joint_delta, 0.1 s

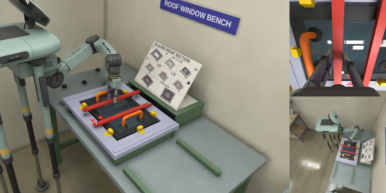R joints -10 108 72 122 -114 -95 -108, 440 -308 140, 0 0 -100, -14 -99 0, 25. Torso joints 604. Base. Camera -386 -1246 953, 65 55 -53, 68 -73 8

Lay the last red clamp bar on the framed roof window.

R500496505503505503499489
